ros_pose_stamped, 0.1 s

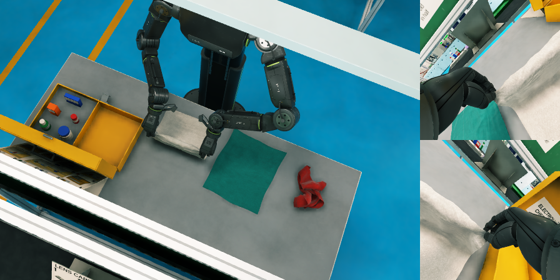R 442 -124 122, 6 0 -100, 100 1 6, 0, tips 14 39 102, 21 47 105, 4 45 103, -9 36 47, -18 35 42. L 434 128 121, 6 1 -100, -100 0 -6, 0, tips 15 -40 101, 19 -49 105, 6 -44 103, -8 -36 47, -18 -35 42. Base. Camera 1054 310 1894, -36 -10 -93, -40 92 6
right_pose: {position: {x: 0.4421, y: -0.1245, z: 0.1215}, orientation: {x: 0.705, y: 0.709, z: 0.020, w: 0.022}}
right_gripper: {position: 0.0000}
right_thumb: {thumb_x: 0.0141, thumb_y: 0.0391, thumb_z: 0.1015}
right_index: {index_x: 0.0214, index_y: 0.0475, index_z: 0.1051}
right_middle: {middle_x: 0.0042, middle_y: 0.0446, middle_z: 0.1034}
right_ring: {ring_x: -0.0090, ring_y: 0.0359, ring_z: 0.0466}
right_little: {little_x: -0.0184, little_y: 0.0349, little_z: 0.0423}
left_pose: {position: {x: 0.4337, y: 0.1277, z: 0.1212}, orientation: {x: -0.708, y: 0.706, z: -0.018, w: 0.023}}
left_gripper: {position: 0.0000}
left_thumb: {thumb_x: 0.0146, thumb_y: -0.0403, thumb_z: 0.1008}
left_index: {index_x: 0.0187, index_y: -0.0487, index_z: 0.1052}
left_middle: {middle_x: 0.0063, middle_y: -0.0440, middle_z: 0.1030}
left_ring: {ring_x: -0.0085, ring_y: -0.0357, ring_z: 0.0468}
left_little: {little_x: -0.0183, little_y: -0.0351, little_z: 0.0425}
base: {forward: 0.0000, left: 0.0000, turn_left: 0.000}

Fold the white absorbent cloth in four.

right_pose: {position: {x: 0.4110, y: -0.1254, z: 0.1312}, orientation: {x: 0.703, y: 0.706, z: 0.063, w: 0.062}}
right_thumb: {thumb_x: 0.0162, thumb_y: 0.0590, thumb_z: 0.0904}
right_index: {index_x: 0.0176, index_y: 0.0341, index_z: 0.0991}
right_middle: {middle_x: 0.0042, middle_y: 0.0356, middle_z: 0.0982}
right_ring: {ring_x: -0.0092, ring_y: 0.0361, ring_z: 0.0463}
right_little: {little_x: -0.0178, little_y: 0.0341, little_z: 0.0430}
left_pose: {position: {x: 0.4027, y: 0.1267, z: 0.1309}, orientation: {x: -0.705, y: 0.703, z: -0.064, w: 0.064}}
left_thumb: {thumb_x: 0.0161, thumb_y: -0.0582, thumb_z: 0.0908}
left_index: {index_x: 0.0176, index_y: -0.0349, index_z: 0.0997}
left_middle: {middle_x: 0.0046, middle_y: -0.0362, middle_z: 0.0986}
left_ring: {ring_x: -0.0090, ring_y: -0.0352, ring_z: 0.0474}
left_little: {little_x: -0.0177, little_y: -0.0344, little_z: 0.0431}
base: {forward: 0.0000, left: -0.0001, turn_left: 0.000}
